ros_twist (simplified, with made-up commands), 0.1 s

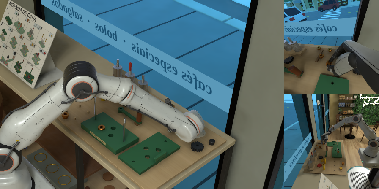R 716 -156 46, 2 65 -76, 100 -5 -1, 4, tips 22 49 176, 22 86 178, 10 64 89, -15 61 79, -31 60 72. Base. Camera -379 -1063 1176, 58 58 -57, 73 -68 5

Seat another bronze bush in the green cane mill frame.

twist: {linear: {x: 0.000, y: 0.000, z: 0.000}, angular: {x: 0.00, y: 0.00, z: 0.00}}
gripper: {position: 0.000}
thumb: {thumb_x: 0.000, thumb_y: 0.000, thumb_z: 0.000}
index: {index_x: 0.000, index_y: 0.000, index_z: 0.000}
middle: {middle_x: 0.000, middle_y: 0.000, middle_z: 0.000}
ring: {ring_x: 0.000, ring_y: 0.000, ring_z: 0.000}
little: {little_x: 0.000, little_y: 0.000, little_z: 0.000}
cmd_vel: {linear: {x: 0.000, y: 0.000}, angular: {z: 0.00}}
